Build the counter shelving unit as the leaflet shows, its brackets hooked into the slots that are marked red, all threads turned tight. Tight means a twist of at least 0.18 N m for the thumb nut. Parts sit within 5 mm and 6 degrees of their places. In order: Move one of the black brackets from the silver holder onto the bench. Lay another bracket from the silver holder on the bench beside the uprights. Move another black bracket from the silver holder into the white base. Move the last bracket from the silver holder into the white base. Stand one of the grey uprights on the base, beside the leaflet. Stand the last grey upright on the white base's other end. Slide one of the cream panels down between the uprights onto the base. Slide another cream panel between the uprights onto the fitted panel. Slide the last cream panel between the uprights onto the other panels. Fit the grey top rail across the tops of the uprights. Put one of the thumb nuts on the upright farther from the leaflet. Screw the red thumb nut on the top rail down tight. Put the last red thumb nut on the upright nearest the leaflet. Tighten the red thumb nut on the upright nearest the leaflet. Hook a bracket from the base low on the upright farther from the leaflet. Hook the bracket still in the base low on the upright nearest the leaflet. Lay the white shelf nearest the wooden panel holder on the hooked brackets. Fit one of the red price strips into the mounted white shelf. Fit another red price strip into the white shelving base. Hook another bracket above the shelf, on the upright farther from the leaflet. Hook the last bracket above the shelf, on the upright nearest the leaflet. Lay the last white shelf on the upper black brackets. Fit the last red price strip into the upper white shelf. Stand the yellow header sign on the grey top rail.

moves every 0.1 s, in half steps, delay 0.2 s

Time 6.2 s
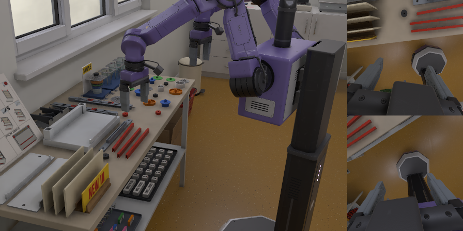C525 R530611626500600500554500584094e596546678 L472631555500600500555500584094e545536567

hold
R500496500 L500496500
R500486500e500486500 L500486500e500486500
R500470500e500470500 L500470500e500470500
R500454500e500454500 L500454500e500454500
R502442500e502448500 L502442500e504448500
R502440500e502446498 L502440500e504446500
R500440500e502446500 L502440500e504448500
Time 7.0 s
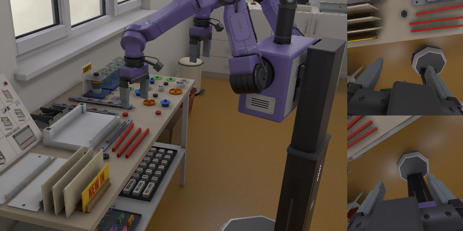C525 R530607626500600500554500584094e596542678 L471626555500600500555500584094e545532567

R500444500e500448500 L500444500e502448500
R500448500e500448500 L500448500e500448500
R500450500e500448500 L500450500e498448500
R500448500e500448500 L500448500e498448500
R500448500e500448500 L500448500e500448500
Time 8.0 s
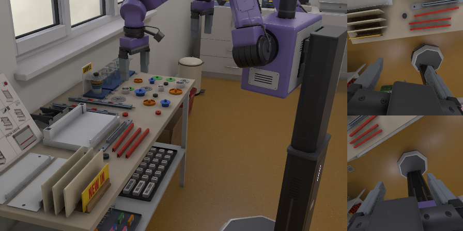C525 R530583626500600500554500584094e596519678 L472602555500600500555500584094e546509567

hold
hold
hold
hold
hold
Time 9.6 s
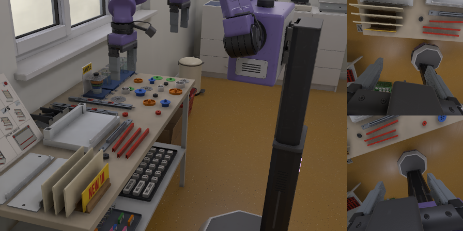C525 R506577617500600500535500594094e558512682 L464597534500600500535500594094e533502562

B553504577
B551504572
B547503568
B542503560
B536502552
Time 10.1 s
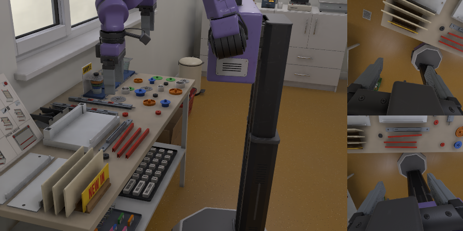C525 R477577597500600500506500600094e510512674 L462597506500600500507500600094e520502552

B529502542
L502498501 B522501531
L502496504 B514501519
B505501509
R503498505 L503496505 B500501513
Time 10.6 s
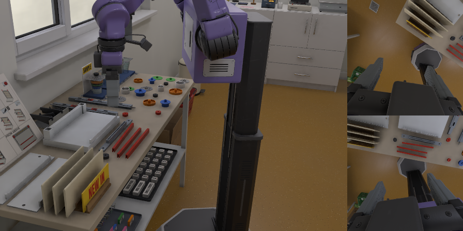C525 R463577580500600500488500599094e481512662 L464597488500600500489500599094e513502544

B499501529
B500501548
R501502493 L501502493 B500501560
L500504492 B500501565
L502502496 B500501563
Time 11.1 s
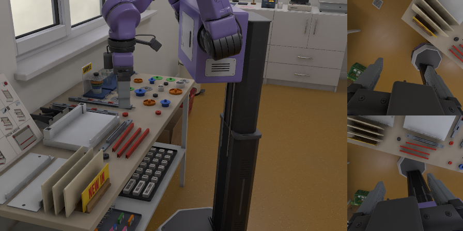C525 R465577575500600500480500598094e475512656 L473596482500600499480501598094e517502541

B500501554
B500501540
B499501522
L495498503
R495500503 L492500503
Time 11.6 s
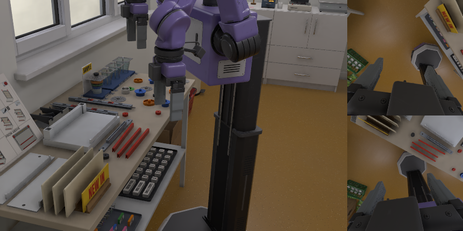C525 R474577557500600500460500592094e466512640 L502597468500600500460500592094e531502536

hold
L498500501
hold
hold
E491505
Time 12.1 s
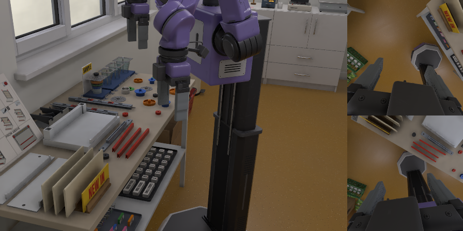C525 R474577556500600500459500591094e466512639 L502597468500600500459500591094e532502536

E468518
E435535
E407550
E395557
E404552
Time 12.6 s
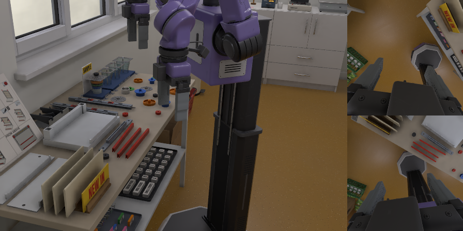C525 R474577556500600500459500591094e466512639 L503597468500600500459500591094e532502536

E433537
hold
hold
hold
hold
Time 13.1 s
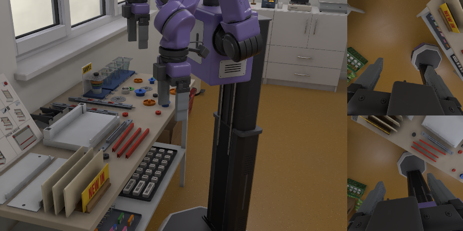C525 R474577556500600500459500591094e466512639 L503597468500600500459500591094e532502536

hold
hold
R469526521501506503460
R436554544500512504460
R411574561502516505460
R405578565502518505468
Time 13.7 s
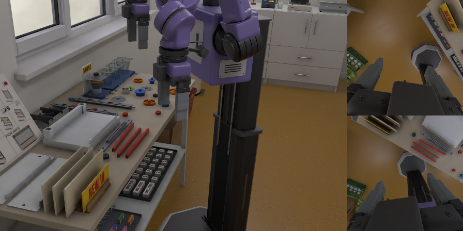C525 R473578557500600500459500591090e466512640 L503597468500600500459500591094e532502536

R405578565501518507500e469518545
R408578564501518507500e473518545
R410578563501518507500e475520541
R410576565501518507500e472522538
R407576566501518507500e473524536
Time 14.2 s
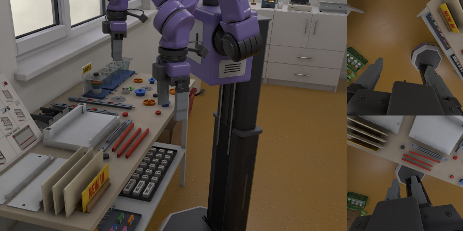C525 R453595571495600501472498596027e457517650 L502597468500600500459500591094e532502536

R405578565501518507500
R406578563500518509500
R408578564500518509500
R408578564500518509500
R408578564500518509500
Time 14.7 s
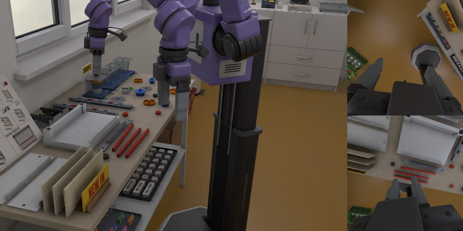C525 R433612584491600503485496599027e451523658 L503597468500600500459500591094e532502536

R408578564500516509500
R408576564499518508500
R408576564499518508500
R406576563499518508500
R406578563500518509500e476546505
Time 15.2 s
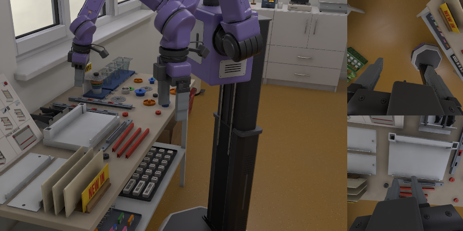C525 R413630598486599504499496600027e445531663 L503597468500600500459500591094e532502536

R406578563499516508500e475550502
R406576563499516508500
R406576563499516508500
R406576563498518510500
R407576561498518510500
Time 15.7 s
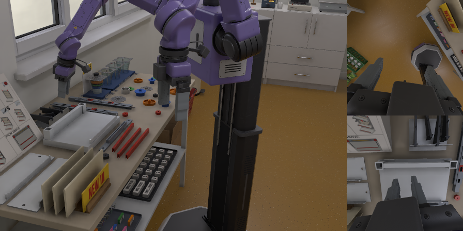C525 R392647612482598505512497599027e439542665 L503597468500600500459500591094e532502536

R405576560498518510500
R411572556499516508500
R438550540
R468524518498506504500
R490504502498502504500
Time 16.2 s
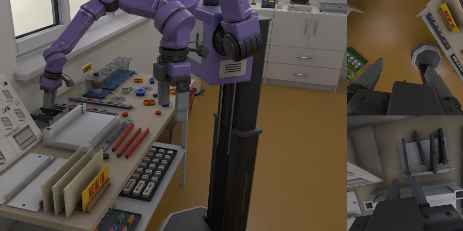C525 R372664626477597507525499597027e435558665 L503597468500600500459500591094e532502536

hold
hold
R490524502500498500500
R482550505500496500500
R480570506
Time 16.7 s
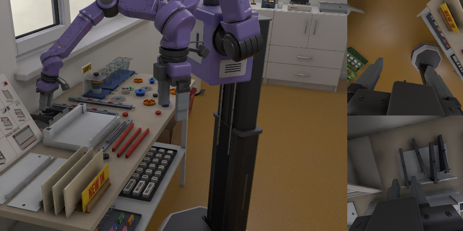C525 R368667628475597507528500596027e434562664 L503597468500600500459500591094e532502536

R480572504499498502500
R485560504
R490544502
R493524501
hold
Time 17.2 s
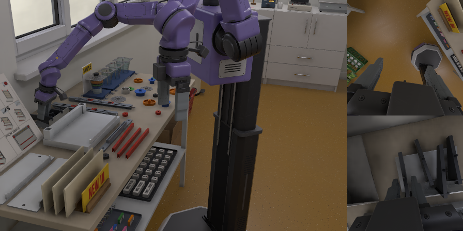C525 R365680630475597507526500597027e434574660 L503597468500600500459500591094e532502536

hold
hold
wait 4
R498498499
hold
hold
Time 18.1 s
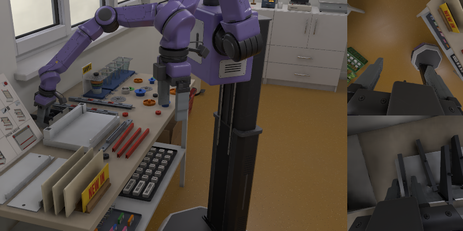C525 R364683630475596507526500597027e434577659 L503597468500600500459500591094e532502536

hold
R502500501500500500473
hold
R500500500
hold
R500500500
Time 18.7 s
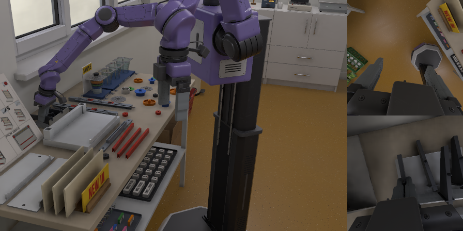C525 R364683630474596507526500597007e434577659 L503597468500600500459500591094e532502536

R500482500
R500460500
R500434500
R505422498498506499500
R523412478492530499500
R545408454486556498500e507416503
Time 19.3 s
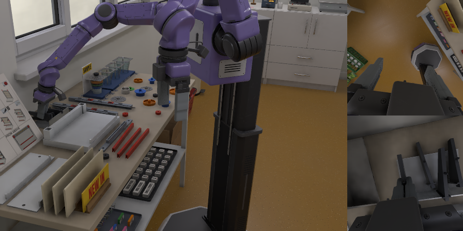C525 R363677630474596507526500597007e434572661 L503597468500600500459500591094e532502536

R557422438483576499500
R563444434483584499500
R560472435486586498500
R557490436486586498500
R557502438486586498500
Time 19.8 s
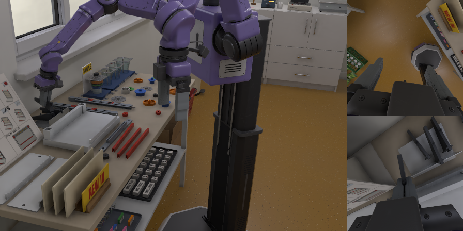C525 R372660621477597507561509578007e435557661 L503597468500600500459500591094e532502536

R557504438487586501500
R556506435487586501500
R558506434487586499500e505496454
R558506434486586498500e503500453
R557506436487586499500
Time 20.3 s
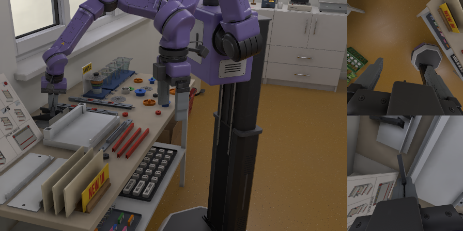C525 R384659607484598510596514524007e435554653 L503597468500600500459500591094e532502536

R556506435487586501500
R557506436487588501500
R556506435487588501500
R556504433486586498500
R556504433486586498500
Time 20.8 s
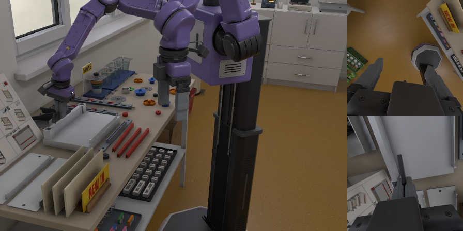C525 R397661592490599509590512459007e437554644 L503597468500600500459500591094e532502536

R556506435487586499500
R553512436487586499500e511504461
R549522439487586499500e512510455
R542536445490588498500e511524450
R536552448493588497500e511540450
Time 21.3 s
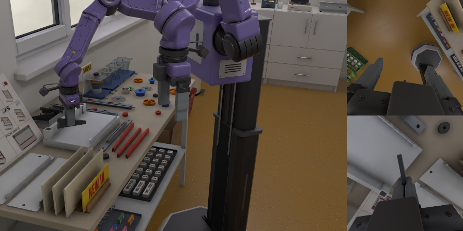C525 R409662578495600504546505411007e438555636 L503597468500600500459500591094e532502536

R530566457495582496500e510556454
R524574462495572496500
R515580476497548497500
R508582488
R503570497500508500500
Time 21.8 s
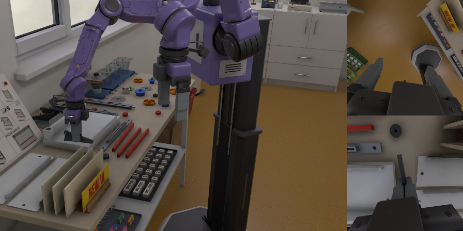C525 R417674567499600501485500401007e441564626 L503597468500600500459500591094e532502536

R500552500
R500528500
R500512500
hold
hold
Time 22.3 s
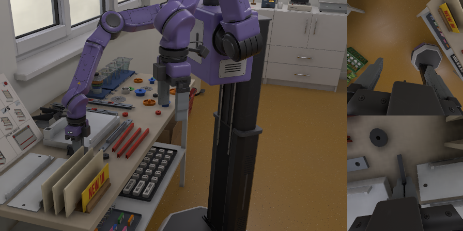C525 R418688565500600500474500403007e443576622 L503597468500600500459500591094e532502536

R500498500500500500520
hold
R500496500
R499492502
R499468502
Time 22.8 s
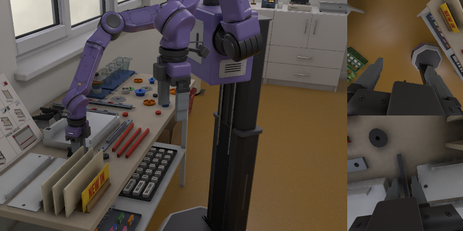C525 R418688565500600500474500403027e443576622 L503597468500600500459500591094e532502536

R500442500
R500420500
R499410502
R486400511
R468392523
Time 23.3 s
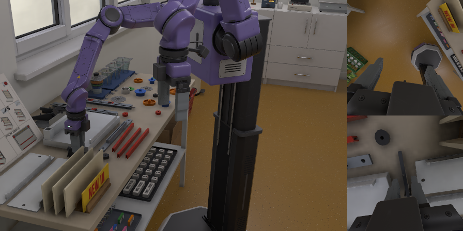C525 R418680565500600500474500403027e441569624 L503597468500600500459500591094e532502536

R456388530e497424540
R456392530e500432539
R470426522
R486462511
hold
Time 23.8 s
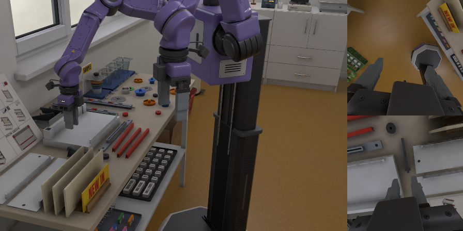C525 R411657570500600500474500403027e440553632 L503597468500600500459500591094e532502536

hold
hold
R500500500
hold
R500500500
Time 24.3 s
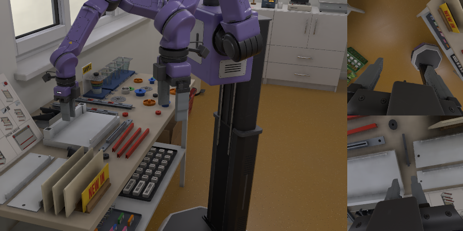C525 R410652571500600500474500403027e440550634 L503597468500600500459500591094e532502536

R493500501500498504500
R483502503500492511500
R470502504501484518500
R456502504501476527500e500498500
R442498502504468535500e502498501
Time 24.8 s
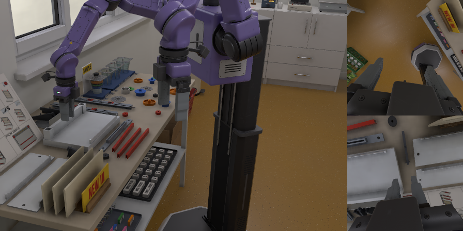C525 R408652571496600500477499403027e440550634 L503597468500600500459500591094e532502536

R433494498503460543500e502494501
R427488491503450547500e503492499
R428480481503440552500e504488500
R433474470504430554500e504488500
R443470457504422554500e505488498
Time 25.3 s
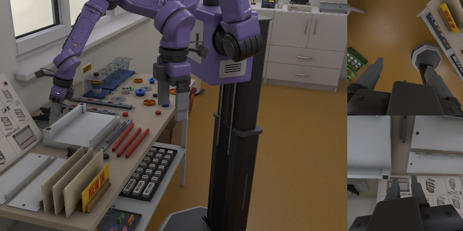C525 R394651571468595497506498400027e441549634 L503597468500600500459500591094e532502536

R459466444507412553500e505486498
R480468436510404551500
R502470433512398547500
R521468435512392542500e506480507
R534462445512390536500e505474518
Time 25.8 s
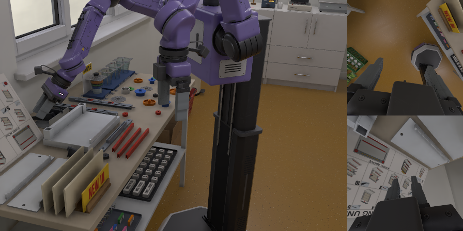C525 R385645560444577471562516423027e442547633 L503597468500600500459500591094e532502536

R546462466519388531500e504470526
R555474494528388526500e501470536
R560492527537392521500e502470538
R558508561547398517500e503472537
R549518592556408517500e506472536
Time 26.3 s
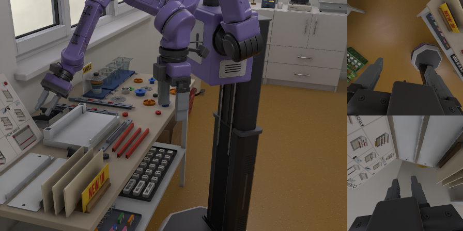C525 R393638552464571440591542496027e443541637 L503597468500600500459500591094e532502536

R533524616562416517500e507472534
R517524633565428516500e506476531
R500518641567436517500e507478527
R485510640564446518500e506480525
R474500631560456518500e507484523
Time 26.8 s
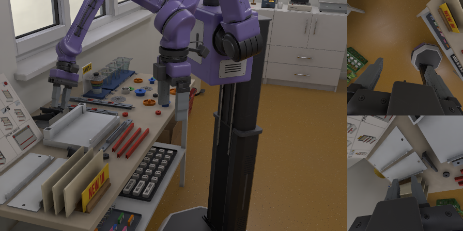C525 R402642574489591460563537568027e444535644 L503597468500600500459500591094e532502536

R469492618555464518500e507486519
R467488602548472515500e504490515
R470486581540478514500e504490511
R476488559528486510500e504492506
R483492538518492508500e503496503
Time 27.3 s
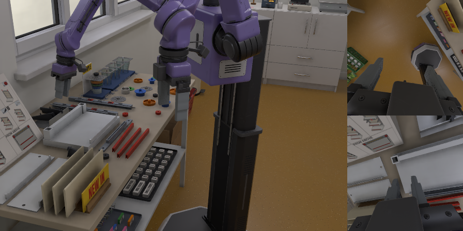C525 R396641600483598496534510593027e445531650 L503597468500600500459500591094e532503536

R491494520509496504500e502498501
hold
hold
hold
R485520533
R472542566
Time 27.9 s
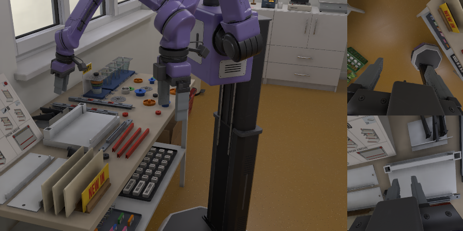C525 R393640606479598506529501596027e446530651 L503597468500600500459500591094e532502536

R463558593
R459562600e476540553
R458560602e477544556
R459560600e479548556
R460560598e481550551
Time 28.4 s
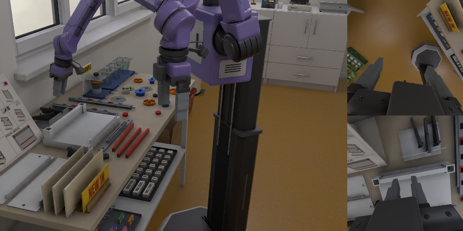C525 R387650622479598505529501596027e443535657 L503597468500600500459500591094e532502536

R458560597e484552550
R459560600e486558551
R459560600e489560550
R459560600e491564549
R462556595e494564543
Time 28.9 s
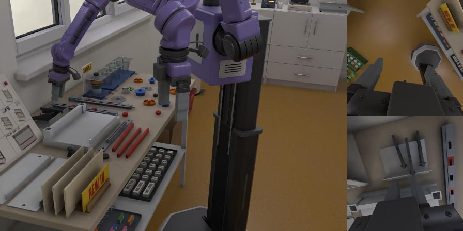C525 R378663643479598505529501596027e438546669 L503597468500600500459500591094e532502536

R475540565
R487520534
hold
hold
hold
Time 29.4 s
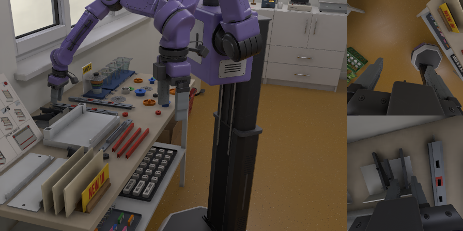C525 R372672659479598505529501596027e437558677 L503597468500600500459500591094e532502536

hold
hold
R494526499501500498500
R489550500502498496500
R488568501
R486568502
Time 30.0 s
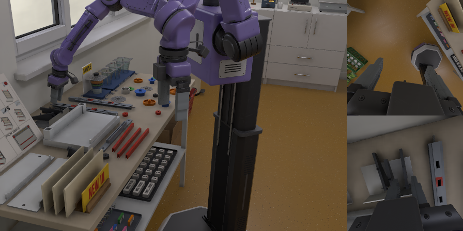C525 R371673658479598505529501596027e437559677 L503597468500600500459500591094e532502536

R488558503
R492542503
R496524500
hold
hold
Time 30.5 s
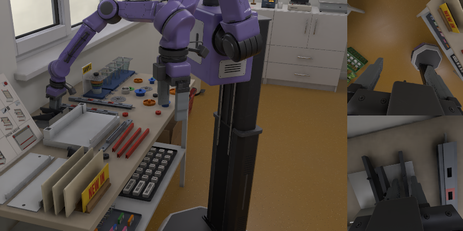C525 R369686659481598506528500596027e435572672 L503597468500600500459500591094e532502536

hold
hold
R501500503500500500473
hold
L500500500
R500498500
